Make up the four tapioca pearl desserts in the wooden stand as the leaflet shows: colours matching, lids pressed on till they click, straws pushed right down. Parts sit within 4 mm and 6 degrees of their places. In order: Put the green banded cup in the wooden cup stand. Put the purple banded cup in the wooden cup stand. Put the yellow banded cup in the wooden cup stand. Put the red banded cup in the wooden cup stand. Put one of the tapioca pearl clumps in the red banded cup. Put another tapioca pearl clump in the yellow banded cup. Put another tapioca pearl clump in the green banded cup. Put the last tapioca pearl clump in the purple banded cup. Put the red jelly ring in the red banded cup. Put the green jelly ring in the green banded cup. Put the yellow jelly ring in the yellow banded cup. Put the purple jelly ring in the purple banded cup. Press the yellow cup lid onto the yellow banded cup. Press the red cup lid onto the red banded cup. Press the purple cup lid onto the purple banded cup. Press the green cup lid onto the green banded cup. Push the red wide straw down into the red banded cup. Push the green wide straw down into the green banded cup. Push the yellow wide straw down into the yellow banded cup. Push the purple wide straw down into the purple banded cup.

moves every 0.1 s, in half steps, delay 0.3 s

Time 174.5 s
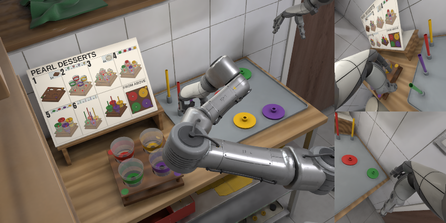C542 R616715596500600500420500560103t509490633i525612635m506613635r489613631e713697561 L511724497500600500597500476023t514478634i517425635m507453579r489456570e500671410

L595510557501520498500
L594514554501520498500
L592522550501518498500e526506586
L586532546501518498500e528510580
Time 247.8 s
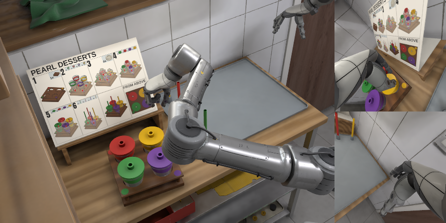C542 R616715596500600500420500560103t509490633i525612635m506613635r489613631e713697561 L478721508500600499600500500010t516468634i517430635m507453579r489456571e500675418

L547486599503516500500e527500592
L543492596503516500500
L537502582502514501500
L529510561502510501500
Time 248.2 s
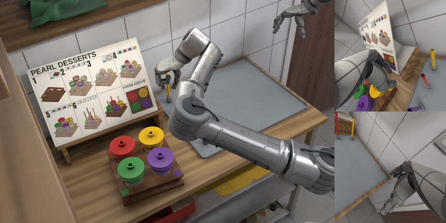C542 R616715596500600500420500560103t509490633i525612635m506613635r489613631e713697561 L488717529500600499599500488013t515470634i516429636m507453580r489456571e505673436

L518512533
L507512510503502500500
L500516500
L498518496
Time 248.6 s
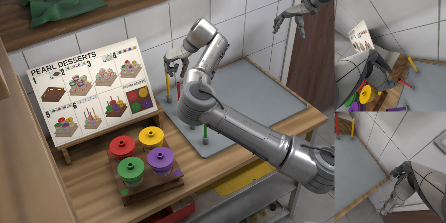C542 R616715596500600500420500560103t509490633i525612635m506613635r489613631e713697561 L495719544500600499598500481013t515470634i516429636m507453580r489456571e510675448

L500512497500500500500
hold
hold
hold
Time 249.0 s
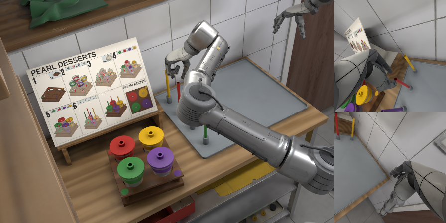C542 R616715596500600500420500560103t509490633i525612635m506613635r489613631e713697561 L495722544500600500598500480013t515470634i516429636m507453580r489456571e509677449

hold
hold
L498498496
L496498495
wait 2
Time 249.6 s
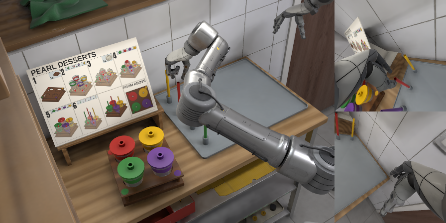C542 R616715596500600500420500560103t509490633i525612635m506613635r489613631e713697561 L495722544500600500598500480013t515470634i516429636m507453580r489456571e509677448

hold
L500522497
L498546496
L498556496e495526504
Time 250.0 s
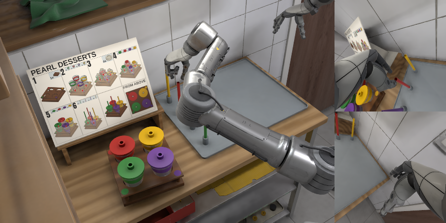C542 R616715596500600500420500560103t509490633i525612635m506613635r489613631e713697561 L494722544500600500598500480013t515470634i516429636m507453580r489456571e509677448

L500548497e498518503
L500530497e498518503
L501514496e499512504
hold
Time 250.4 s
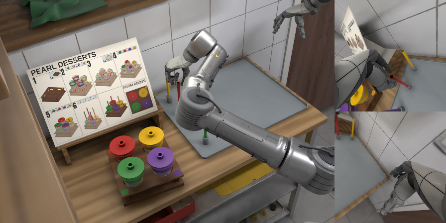C542 R616715596500600500420500560103t509490633i525612635m506613635r489613631e713697561 L494733544500600500598500480013t515470634i516429636m507453580r489456571e508681448

hold
L501498498
hold
hold
hold
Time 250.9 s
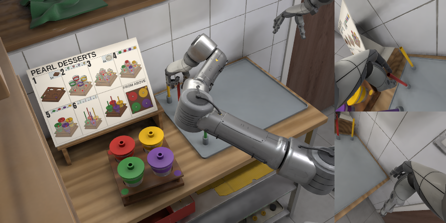C542 R616715596500600500420500560103t509490633i525612635m506613635r489613631e713697561 L494735543500600500598500480013t515470634i516429636m507453580r489456571e507682448

Lt501495500i500504500
Lt501494500i500505500
Lt501494500i501506500
Lt501495500i501506500
Lt501495500i501506500
Lt501495500i501506500
Lt500498499i500503499
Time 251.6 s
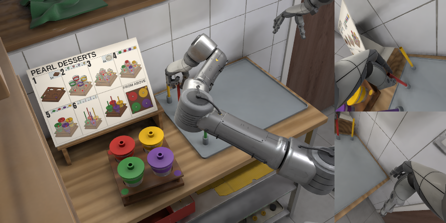C542 R616715596500600500420500560103t509490633i525612635m506613635r489613631e713697561 L494735543500600500598500480004t516464635i517434636m507453580r489456571e507682448

Lt501494497i501507497m500500498r500500498
Lt501491496i501509496m500500496r500500497
Lt501491497i501508497r500500497
L500490497t501491498m500500497r500500497
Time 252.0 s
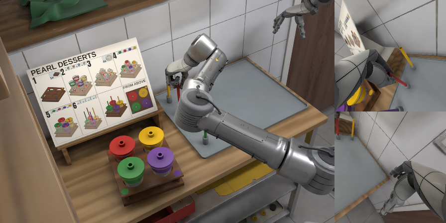C542 R616715596500600500420500560103t509490633i525612635m506613635r489613631e713697561 L494735543500600500598500480001t516462634i517438636m507453580r489456571e507682448

L500478497t500491498m500500497r500500497
L500456497t500491498m500500497r500500497
L501430498t500491498m500500497r500500497
L502432497
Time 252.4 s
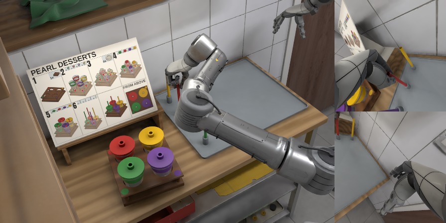C542 R616715596500600500420500560103t509490633i525612635m506613635r489613631e713697561 L494734543500600500598500480000t517462634i517438635m507453576r489456567e507681448

L502462497t500491497m500500497r500499497
hold
Lt500491497m500500497r500499498
hold
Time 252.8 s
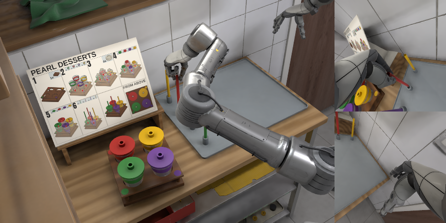C542 R616715596500600500420500560103t509490633i525612635m506613635r489613631e713697561 L494722543500600500598500480000t517461635i517438635m507452572r489456564e509677448

Lt500492497m500499498r500499499
Lt500492497
L499488494t500492498r500499499
L499476492500502500500t500491498m500500499
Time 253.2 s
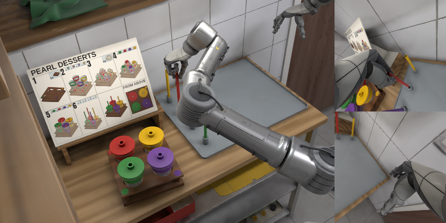C542 R616715596500600500420500560103t509490633i525612635m506613635r489613631e713697561 L494722543500600500598500480000t517461634i517438635m507452569r489455561e509677448

L499468482t500491498
L498468466500502500500t500491497e495482474
L492466440500504500500t500492497e483480445
L486466415500506500500t500492497e475484422
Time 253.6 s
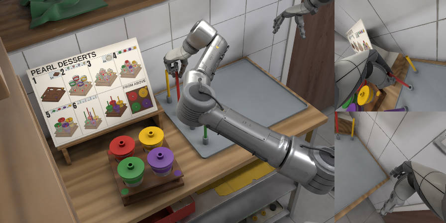C542 R616715596500600500420500560103t509490633i525612635m506613635r489613631e713697561 L494719543500600500598500480000t517461634i517438635m507451568r489454560e509675446

L475468405t500492498e475488412
L466470408500504497500t500492498e480492416
L456466411t500491498e485492419
L445464413t500491497e488496422
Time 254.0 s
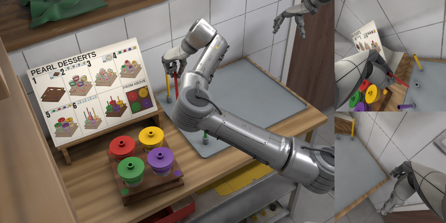C542 R616715596500600500420500560103t509490633i525612635m506613635r489613631e713697561 L491712529500600500597501477000t517461634i517438635m507451568r489454560e504671431

L440460416t500491497e493494428
L435460420t500492497
L432458423500498500500t500492498
L430458426t500492498
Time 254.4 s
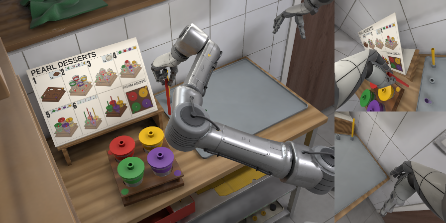C542 R616715596500600500420500560103t509490633i525612635m506613635r489613631e713697561 L481705511501600500597500475000t517461634i517438635m507451568r489454560e501669413

L429458431499498502500t500492498
L425456433499496502500t500491497
L424456434500496500500t500491497e506492475
L426458436500496500500t500491497
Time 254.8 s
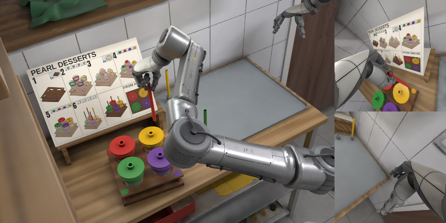C542 R616715596500600500420500560103t509490633i525612635m506613635r489613631e713697561 L464695494501600501597499476000t517461634i517438635m507451568r489454560e501669401

L433468443t500492498
L443482453t500492498
L459498465500498503500t500492498
L475514477t500491497
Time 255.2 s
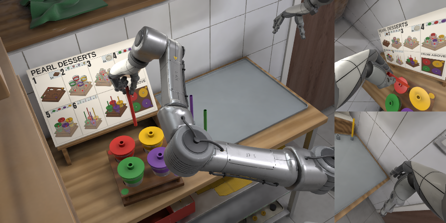C542 R616715596500600500420500560103t509490633i525612635m506613635r489613631e713697561 L450688482502600500598499478000t517461634i517438635m507451568r489454560e502668396

L485534487t500491497
L490546490500498500500t500491497
L495542494t500492497
L501528496t500492498
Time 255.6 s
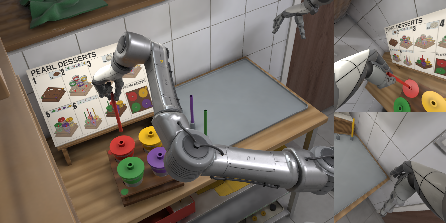C542 R616715596500600500420500560103t509490633i525612635m506613635r489613631e713697561 L441689476501600501598499479000t517461634i517438635m507451568r489454560e501670393

L504514498t500492498
L504506498t500491498
Lt500491497
Lt499491497
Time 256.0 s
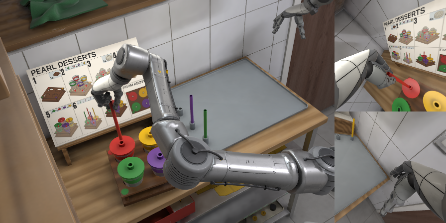C542 R616715596500600500420500560103t509490633i525612635m506613635r489613631e713697561 L440697475501600501598499480000t517461634i517438635m507451568r489454560e501672390

Lt499492497
Lt499492497
Lt499492498
Lt499491498
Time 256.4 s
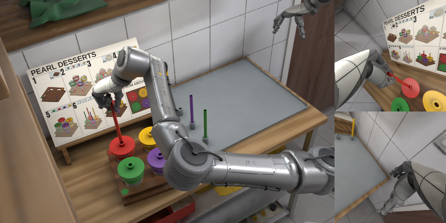C542 R616715596500600500420500560103t509490633i525612635m506613635r489613631e713697561 L440698475501600501598499480000t517461634i517438635m507451568r489454560e501672390

L503496500t499491498
L504496501t499491497
Lt499491497
Lt499492497
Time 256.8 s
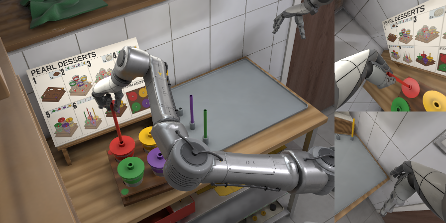C542 R616715596500600500420500560103t509490633i525612635m506613635r489613631e713697561 L440698475501600501598499480000t517461634i517438635m507451568r489454560e501672390

Lt499492497
Lt499492497
L501502498t499491498
L501508498t499491498
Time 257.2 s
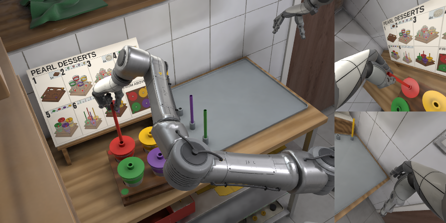C542 R616715596500600500420500560103t509490633i525612635m506613635r489613631e713697561 L440698475501600501598499480000t517461634i517438635m507451568r489454560e501672390

L501510498t499491498
Lt499491497
L503500500t499491497
L503500500t499492497
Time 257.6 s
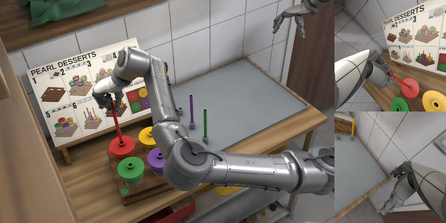C542 R616715596500600500420500560103t509490633i525612635m506613635r489613631e713697561 L440699475501600501598499480000t517461634i517438635m507451568r489454560e501673390

Lt499492497
Lt499492497
Lt499491498
Lt499491498
